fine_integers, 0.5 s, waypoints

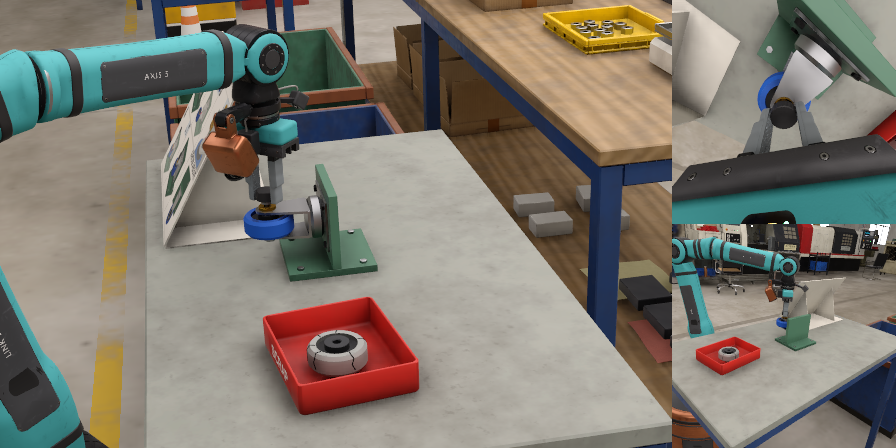R 416 176 123, 0 0 -100, 67 -74 0, 31. Camera 102 -1444 763, 23 89 -39, 96 -28 -6
41610,17612,12344,-29318,-11237,8,3086

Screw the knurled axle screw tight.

41824,17701,12333,-28687,-12753,32,4586
